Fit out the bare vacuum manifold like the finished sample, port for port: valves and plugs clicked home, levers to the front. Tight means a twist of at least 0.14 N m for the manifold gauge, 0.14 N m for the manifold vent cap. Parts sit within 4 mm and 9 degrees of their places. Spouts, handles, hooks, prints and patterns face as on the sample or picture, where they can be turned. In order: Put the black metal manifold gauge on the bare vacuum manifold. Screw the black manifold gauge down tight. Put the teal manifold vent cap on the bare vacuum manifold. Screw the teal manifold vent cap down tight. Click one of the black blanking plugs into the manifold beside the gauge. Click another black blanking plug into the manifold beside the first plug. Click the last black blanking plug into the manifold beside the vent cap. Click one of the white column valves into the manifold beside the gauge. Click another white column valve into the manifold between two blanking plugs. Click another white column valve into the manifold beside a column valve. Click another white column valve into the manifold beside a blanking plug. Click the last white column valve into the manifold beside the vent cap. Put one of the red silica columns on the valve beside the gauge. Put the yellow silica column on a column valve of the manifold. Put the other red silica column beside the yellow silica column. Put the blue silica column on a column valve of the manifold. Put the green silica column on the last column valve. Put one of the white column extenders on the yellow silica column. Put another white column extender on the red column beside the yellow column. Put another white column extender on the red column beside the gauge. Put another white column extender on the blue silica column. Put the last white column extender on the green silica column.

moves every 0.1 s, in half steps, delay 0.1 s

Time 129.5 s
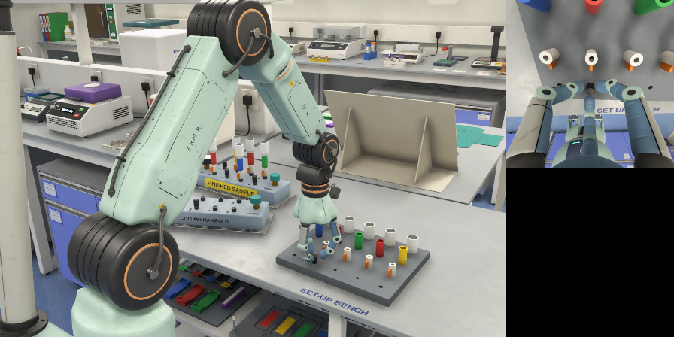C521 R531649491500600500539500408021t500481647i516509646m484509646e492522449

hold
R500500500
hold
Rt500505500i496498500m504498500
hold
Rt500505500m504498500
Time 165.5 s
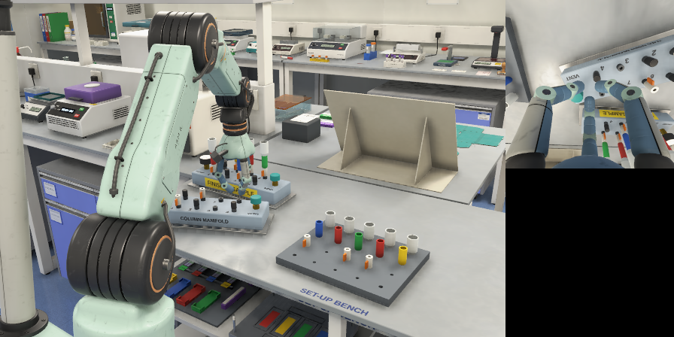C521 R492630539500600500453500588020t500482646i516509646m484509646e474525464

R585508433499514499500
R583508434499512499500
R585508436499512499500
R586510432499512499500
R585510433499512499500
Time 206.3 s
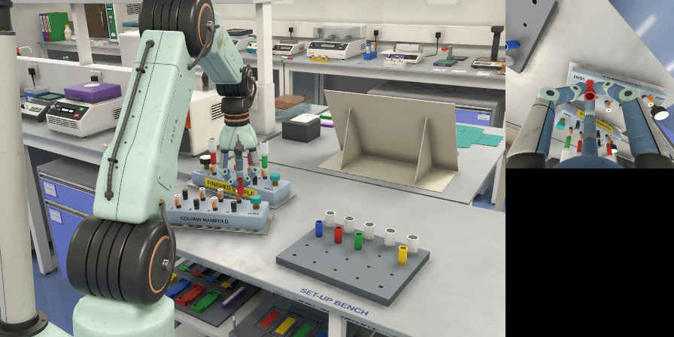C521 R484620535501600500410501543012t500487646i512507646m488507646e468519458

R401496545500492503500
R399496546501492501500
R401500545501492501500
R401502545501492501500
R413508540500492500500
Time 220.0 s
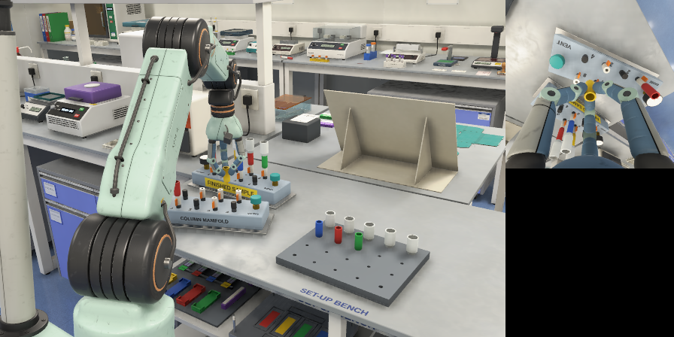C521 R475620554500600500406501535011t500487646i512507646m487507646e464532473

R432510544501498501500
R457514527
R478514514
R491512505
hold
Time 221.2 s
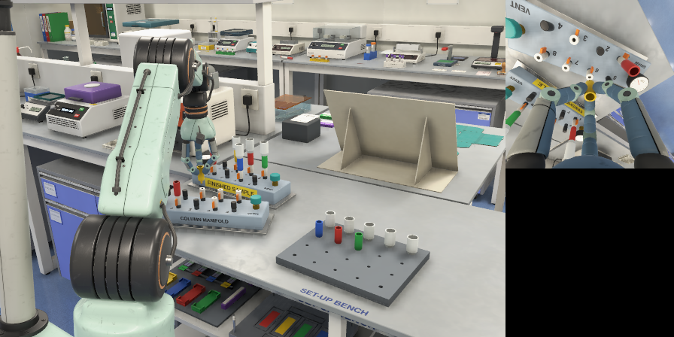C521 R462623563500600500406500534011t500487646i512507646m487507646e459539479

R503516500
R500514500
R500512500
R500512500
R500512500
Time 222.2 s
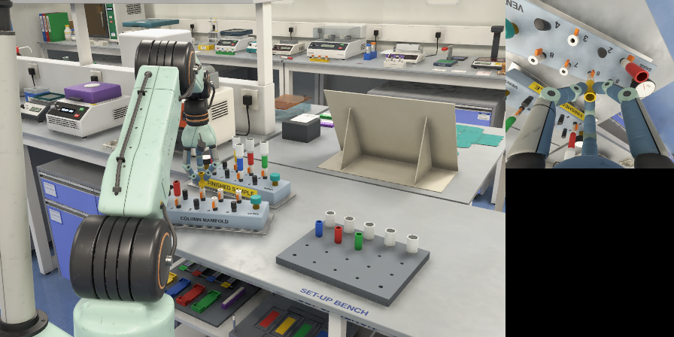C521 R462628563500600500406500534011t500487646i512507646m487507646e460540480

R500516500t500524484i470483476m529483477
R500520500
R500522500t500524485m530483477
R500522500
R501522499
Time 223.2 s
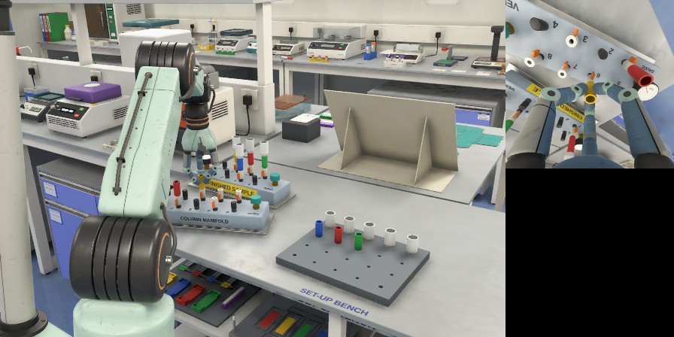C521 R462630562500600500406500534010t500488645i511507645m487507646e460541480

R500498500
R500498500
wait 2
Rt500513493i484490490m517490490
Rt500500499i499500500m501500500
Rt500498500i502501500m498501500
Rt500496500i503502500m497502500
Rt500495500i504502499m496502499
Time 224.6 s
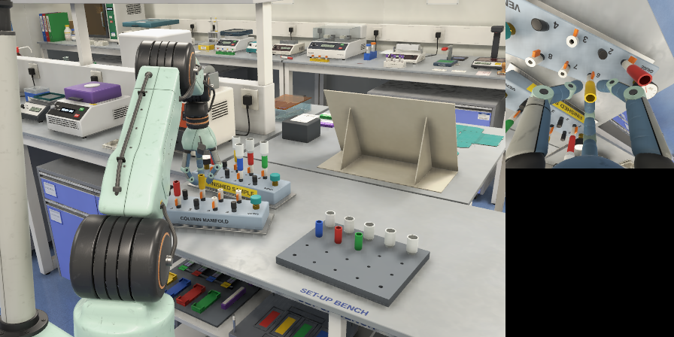C521 R462630562500600500406500534026t500479646i518511646m482510646e460540480

R501470499
R503464497
R516468491
R538476480
R562490464
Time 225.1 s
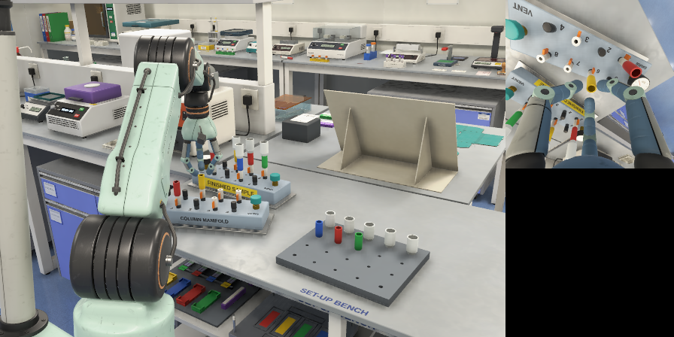C521 R464622561500600500406500534026t500479647i518511647m482510646e461536476

R581498452500502500500
R588506449
R591510449
R594514446
R592514448
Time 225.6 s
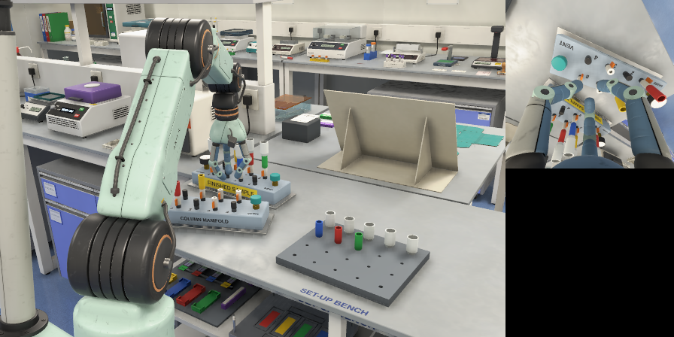C521 R487623548499600501406499535026t500479647i518511647m482510646e472528467

R594514446
R591514446499502499500
R591516446
R594514446
R594514446
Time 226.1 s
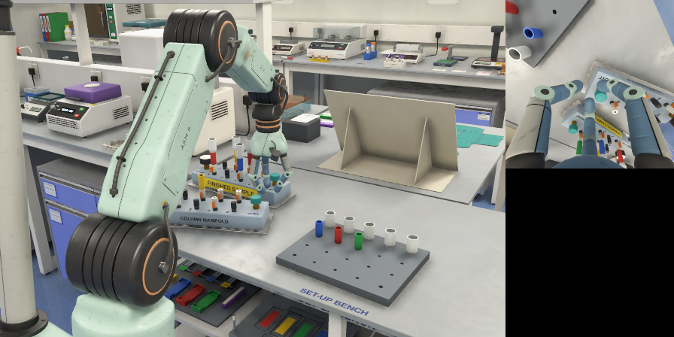C521 R512627533499600500406499535026t500479647i518511647m482510646e482526461

R594516446
R592518448
R592520448
R584524453500502497500
R570526459
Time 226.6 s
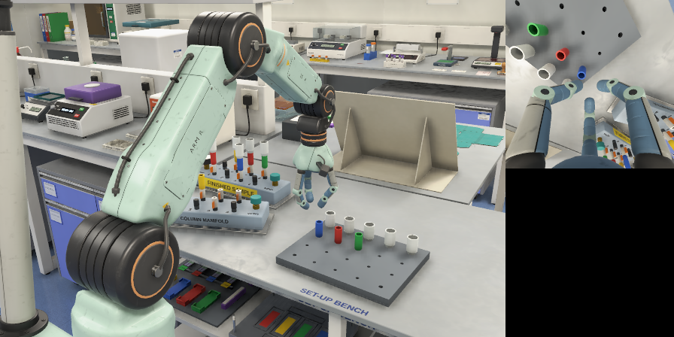C521 R540632517500600500407500536026t500479647i518511647m482510646e493528457

R553526469
R531524483
R512518492
R503508497500500500500
hold
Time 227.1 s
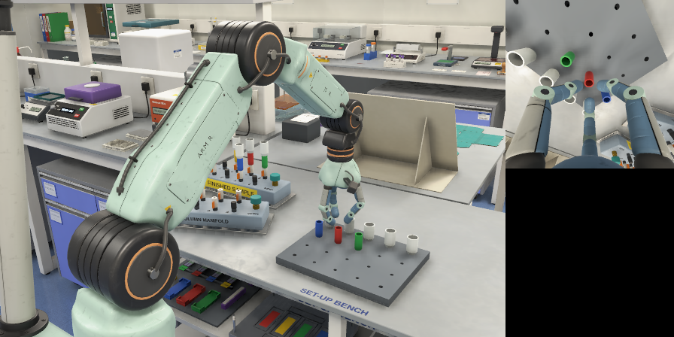C521 R547637512500600500407500536026t500479647i518511647m482510646e497531456

hold
hold
hold
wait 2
R500512500
R501524499
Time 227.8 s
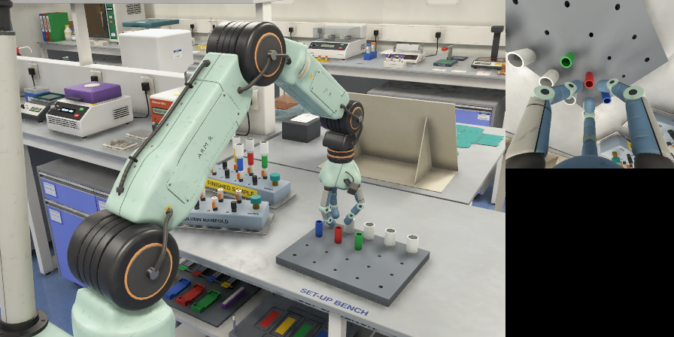C521 R547638512500600500407500536026t500479647i518511647m482510646e498531456

R501532499
R500530500
R500524500
R500516500
R500508500
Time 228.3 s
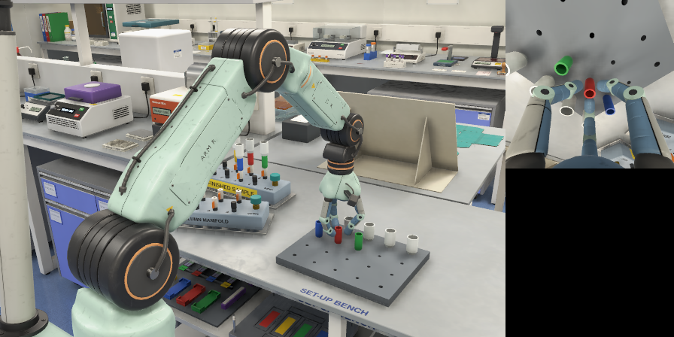C521 R548646512500600500407500536026t500479647i518511647m482510646e499534458

hold
R500500500
hold
Rt500505500i496497500m503498501
hold
Rt500506500i495497500m504498500
Rt500505500i495497500m505497500
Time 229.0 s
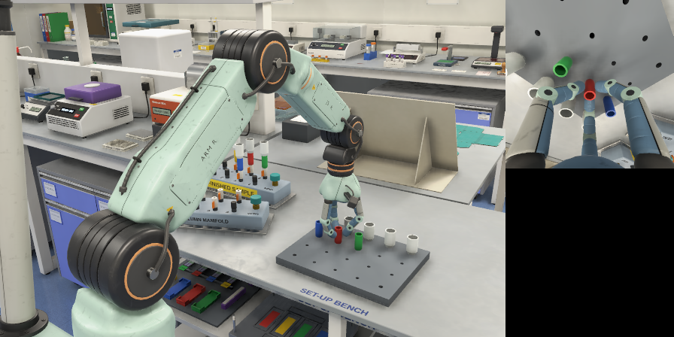C521 R548646512500600500407500536017t500484647i514508647m484509647e499534458

Rt500505500i495497500m505497500
Rt500502499i498499499m502499499
Rt500507496i491495494m509495494
Rt500513492i483490489m516491489
R500500500t500516491i480488486m520489487
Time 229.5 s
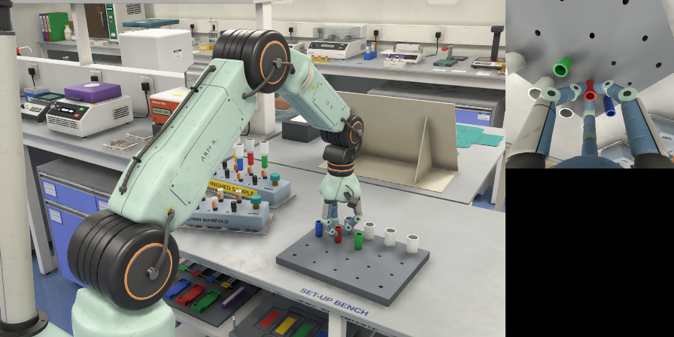C521 R548646512500600500407500536012t500487646i512507646m487507646e499534458

R500492500
R500480500
R500466500i481489488
R499456501
R496454504
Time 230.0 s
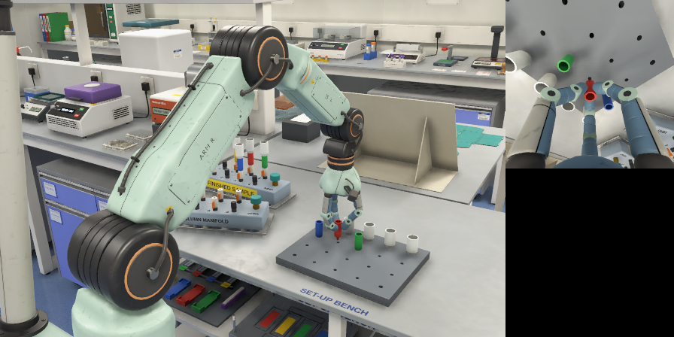C521 R547639512500600500407500536011t500487646i512507646m487507646e498531457

R485460508
R466464522
R445470535
R428474545
R418478552
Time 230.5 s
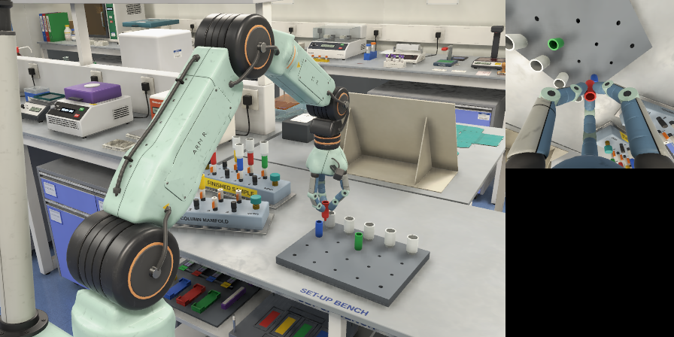C521 R536630519500600500407500536011t500487646i512507646m487507646e491527457

R412480557
R414482557
R413484556499502501500
R410484555
R412484557501502501500
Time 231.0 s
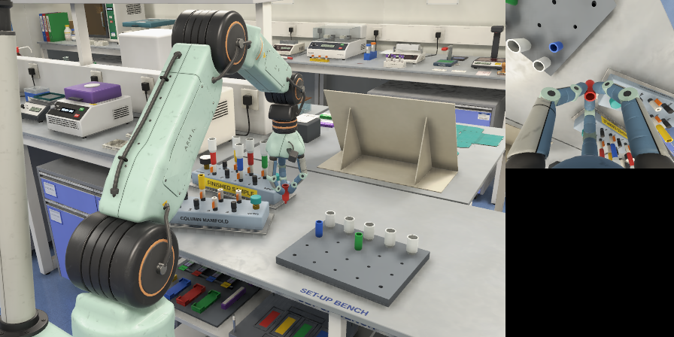C521 R512625535500600499407501537011t500487646i512507646m487507646e480527462

R413486556
R413486556
R412486557
R413488556
R415494554
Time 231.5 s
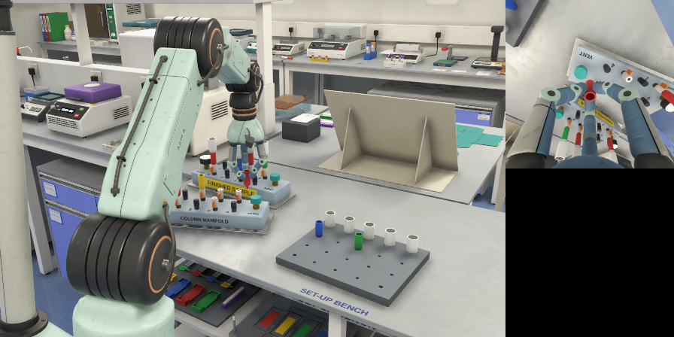C521 R489621550500600500407501538011t500487646i512507646m487507646e471531470

R425500548
R438506539501502501500
R459510526
R479512513
R494510505
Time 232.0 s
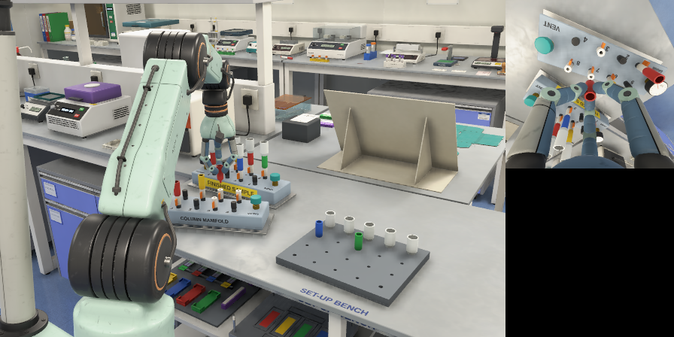C521 R474622560500600500408500538011t500487646i512507646m487507646e465536476

hold
R501502499
hold
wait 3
R500508500
R501514499
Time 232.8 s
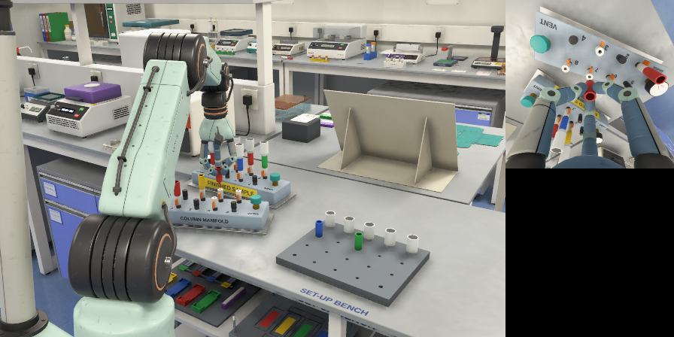C521 R474623560500600501408500538011t500487646i512507646m487507646e465537476

R501516499
R500514500
R500512500
R500510500
R500510500
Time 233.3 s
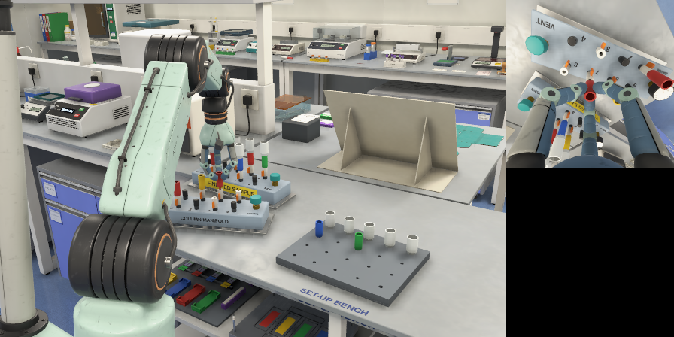C521 R474627559500600500408500538011t500488646i512507646m487507646e465538477

R500510500
R500510500
hold
hold
R500510500t500518490i477487484m522486485
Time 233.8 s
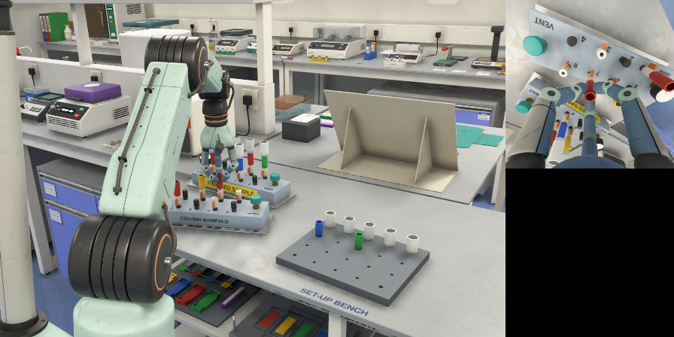C521 R474628560500600501408500538011t500488646i512507646m487507646e465538477

R500516500t500523485i471483477m528483478
R500522500t500524485i470483476m529482477
R500522500
R500522500
R500524500m530483477
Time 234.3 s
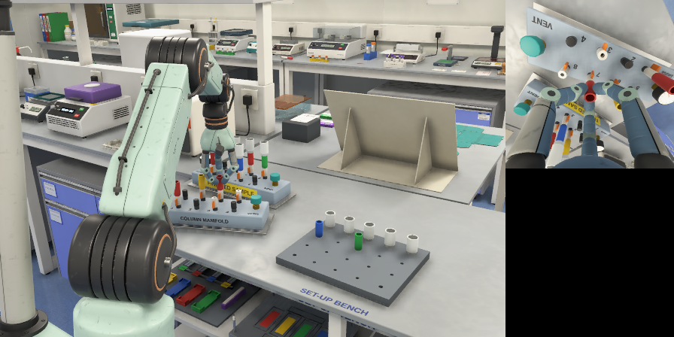C521 R475630560500600501408499538010t500488645i511507645m487507645e465539478

R500524500497500500500t500524485
hold
R500516500
R500508500
R500504500
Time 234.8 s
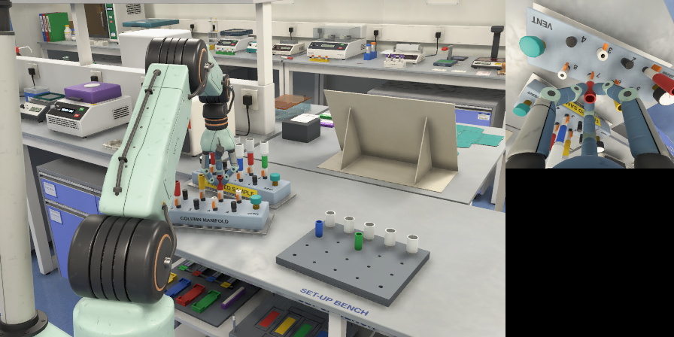C521 R475630560500600501408500538010t500488646i511507645m487507645e465539478

R500500500
R499498499
hold
R500500500
hold
Rt500518489i477486484m524487484
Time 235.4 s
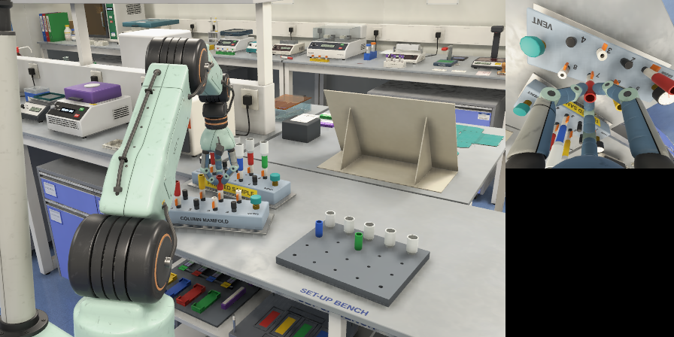C521 R474630559500600500408500538012t500487646i512508646m486507646e465539478

Rt500507497i492495496m509495496
Rt500499500i501500500m499500500
Rt500497500i502501500m498501500
Rt500496500i504502500m496502500
hold
Rt500498500
Rt500497500i502501500m500501500
R500498500t500497500m500501500
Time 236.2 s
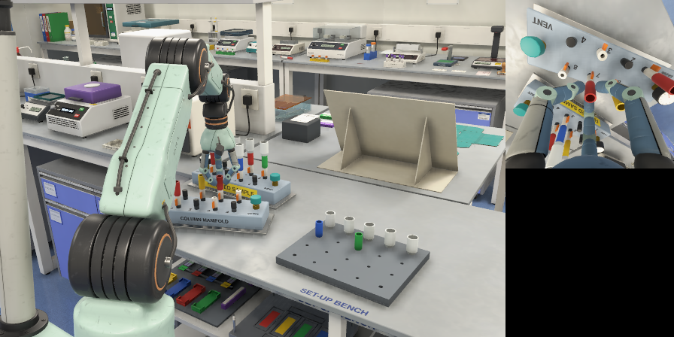C521 R475630559500600500408500538022t500482646i516510646m482509646e465539478

R500488500i502501500
R500476500t500498500
R501466499
R507462496
R526472485i501500501
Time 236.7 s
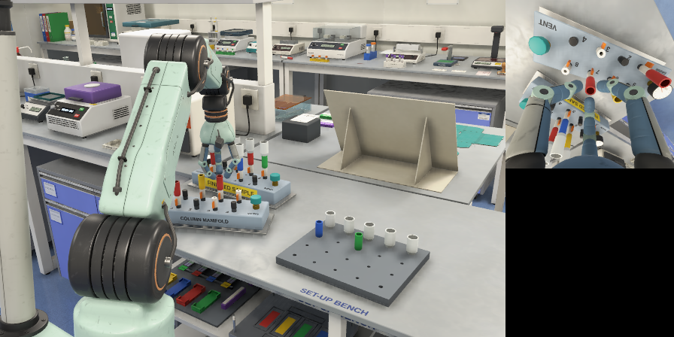C521 R475623559500600500408500538025t500479646i518511646m482510646e465536476

R546486473
R566498460
R581506450
R590512445
R590516445
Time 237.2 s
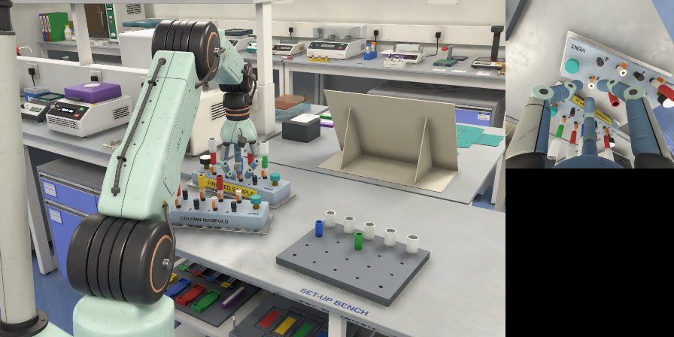C521 R493623548500600500408500538026t500479646i519511647m482510646e473530469

R591520443
R591520443
R590520445
R590520447
R588524446
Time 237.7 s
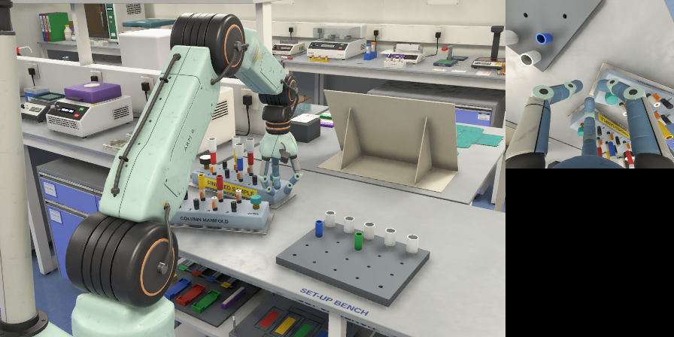C521 R518628532499600500408499538026t500479646i519511647m482510646e484528462

R585526448
R576528454500502497500
R562530461
R537528475
R518520490
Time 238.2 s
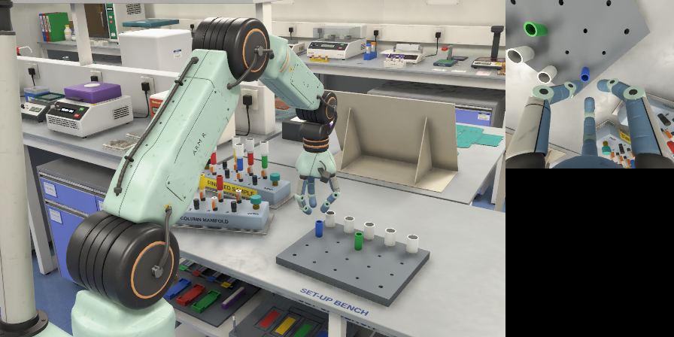C521 R536636521500600500408500539026t500479646i519511647m482510646e492530459

R507512496
R501506499500500500500
R500502500
hold
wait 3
R500512500
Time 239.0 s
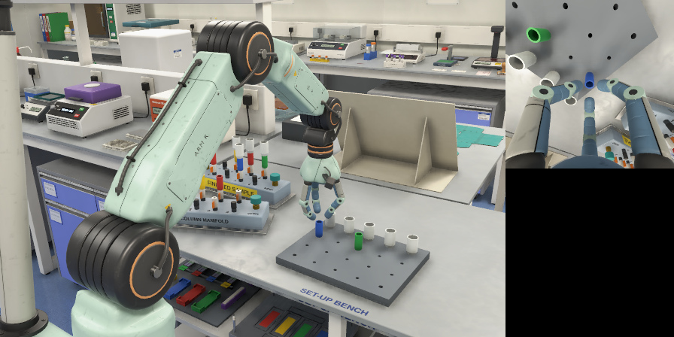C521 R537637520500600500408500539026t500479646i519511647m482510646e493531460

R500524500
R500530500
R500530500
R500524500
R500518500
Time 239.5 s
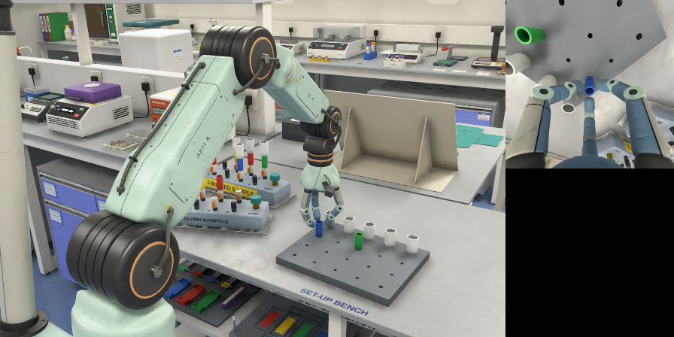C521 R537644521500600500408500539026t500479646i519511647m482510646e494534462

R500510500
hold
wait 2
Rt500504501i495497500m504498501
hold
Rt500504500i495497500m505498500
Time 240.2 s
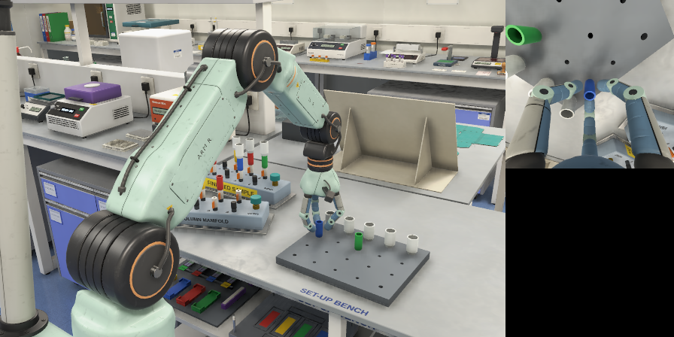C521 R537646521500600500408500539022t500481647i517510647m483509647e495534462

Rt500506500i495497500m506497500
Ri495497500m506497500
Rt500501500i498499499m502499499
Rt500506496i491494494m509494494
Rt500512493i483490489m517490489
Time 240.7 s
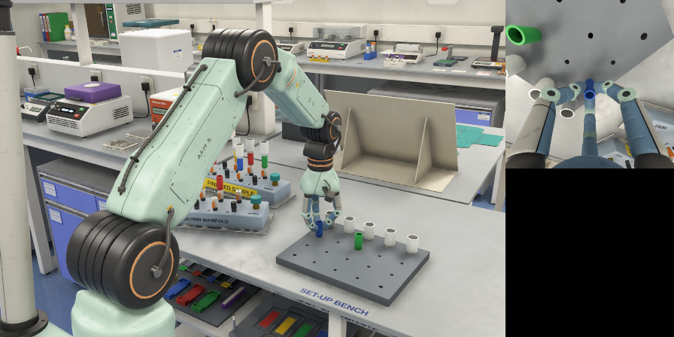C521 R537645521500600500408500539014t500484648i513508648m487508648e495534462

Rt500517491i479488486m521488486
Rt500516491i480489487
R500494500
R500486500t500515492
R500474500
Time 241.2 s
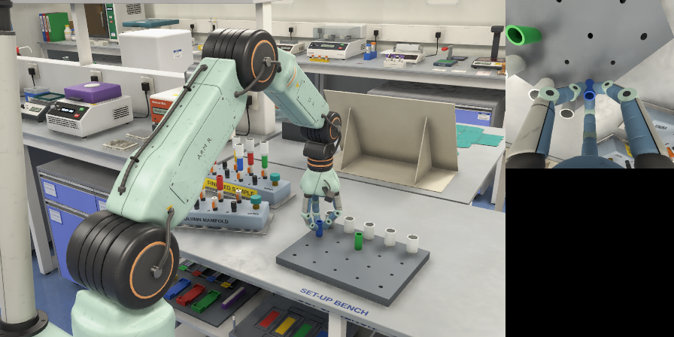C521 R537644521500600500408500539011t500486646i512507646m488507647e494534462

R500464500
R488462505
R468462512
R446464521499498501500
R425466529
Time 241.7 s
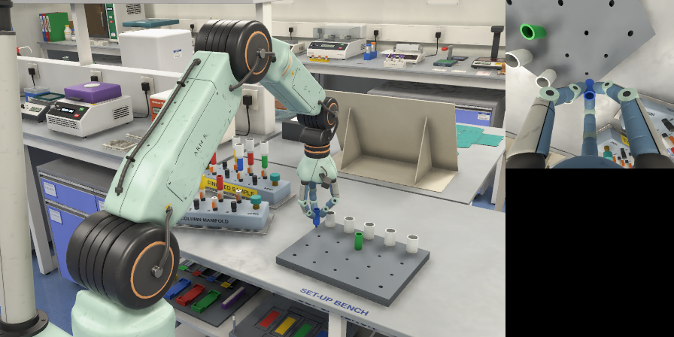C521 R533635522500600500408500539011t500486646i512507646m488507647e489529460

R412470533500496500500
R406470535
R406474535500498500500
R404476537499498501500
R404478537500496503500
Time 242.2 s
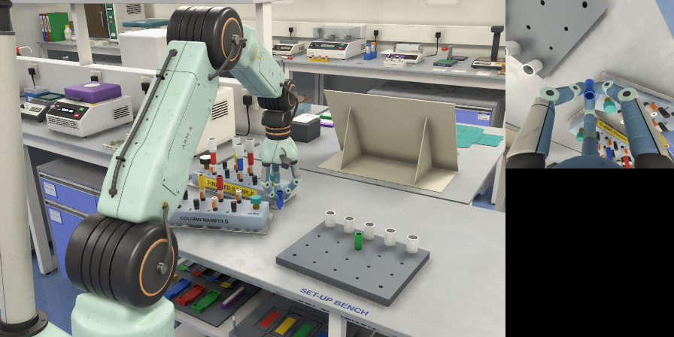C521 R508627532501600500407501536011t500486646i512507646m488507647e478524461

R404478537501496501500
R404478537500496500500
R406480538
R411488536500498503500
R423496531
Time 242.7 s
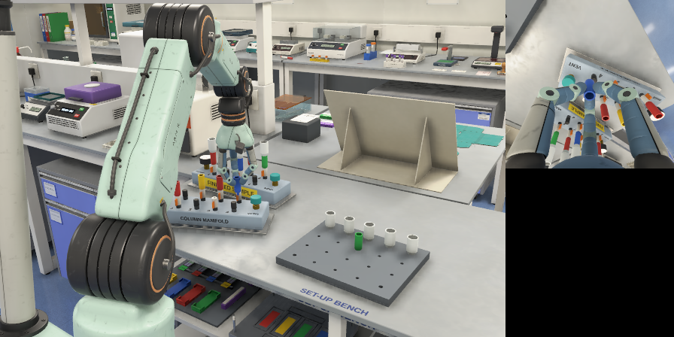C521 R482622542501600500406501534011t500486646i512507646m488507647e467524464

R442504522501498501500
R468510512
R486512505
R496508501
hold
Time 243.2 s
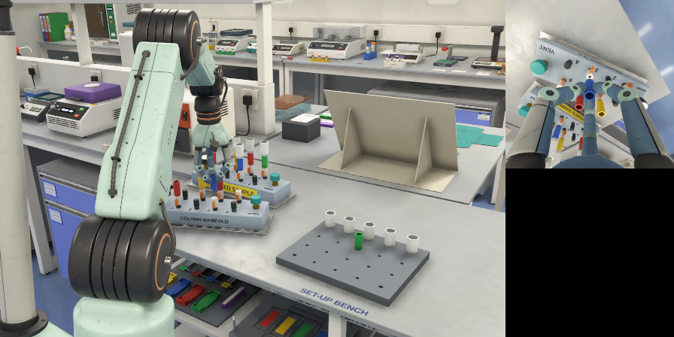C521 R471623546500600500405500533011t500486646i512507646m488507647e464526467

hold
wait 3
R500502500
hold
hold
hold
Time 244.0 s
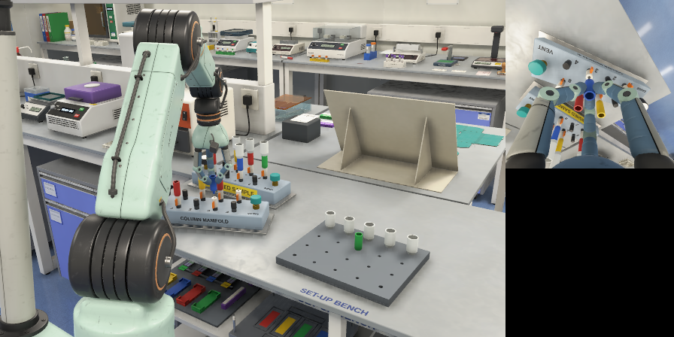C521 R471624546500600500405500533011t500486646i512507646m488507647e464526467

R501506501
R501512501
R500514500
R500512500
R500510500
R500510500
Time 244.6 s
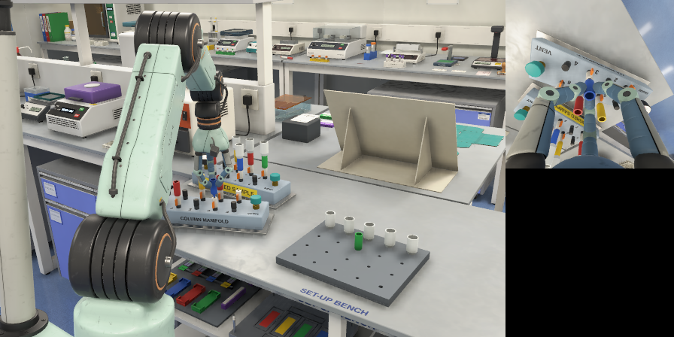C521 R471627547500600500405500533011t500486646i512507646m488507647e464527468

R500510500
R500510500
hold
R500506500
R500506500
